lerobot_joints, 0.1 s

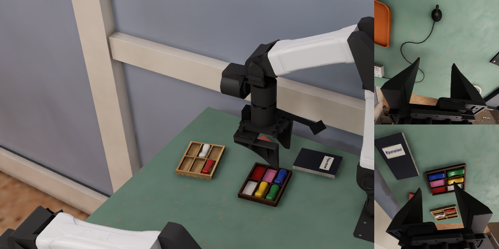R joints -2 2 111 67 90 -3, 294 -310 85, 1 1 -100, -2 100 1, 75. L joints 0 28 72 83 90 2, 398 296 114, -5 0 -100, -3 100 0, 75. Camera -78 725 1002, 41 -69 -60, -89 -45 -9
{"right_j1.pos": -2.2, "right_j2.pos": 1.6, "right_j3.pos": 111.2, "right_j4.pos": 66.8, "right_j5.pos": 89.6, "right_j6.pos": -3.2, "right_grip.pos": 100, "left_j1.pos": 0.3, "left_j2.pos": 27.8, "left_j3.pos": 72.2, "left_j4.pos": 83.0, "left_j5.pos": 89.8, "left_j6.pos": 1.8, "left_grip.pos": 100}

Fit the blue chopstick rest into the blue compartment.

{"right_j1.pos": -2.2, "right_j2.pos": 1.0, "right_j3.pos": 106.6, "right_j4.pos": 72.2, "right_j5.pos": 89.7, "right_j6.pos": -3.2, "right_grip.pos": 100, "left_j1.pos": 0.3, "left_j2.pos": 27.8, "left_j3.pos": 72.2, "left_j4.pos": 83.0, "left_j5.pos": 89.8, "left_j6.pos": 1.8, "left_grip.pos": 100}
